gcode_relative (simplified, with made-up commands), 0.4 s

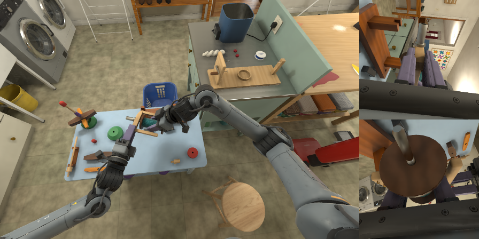R 495 48 987, 19 68 -71, -91 40 13, 43. L 485 136 1001, 91 -40 -13, 7 -15 99, 17. Base. Camera 220 -14 1565, 42 -10 -90, -22 -97 0

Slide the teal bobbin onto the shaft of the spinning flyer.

T1 G91 G1 X4.4 Y7.8 Z0.7 A0.0 B0.0 C0.0 S58.1
T2 G91 G1 X0.0 Y0.0 Z0.0 A0.0 B0.0 C0.0 S0.3
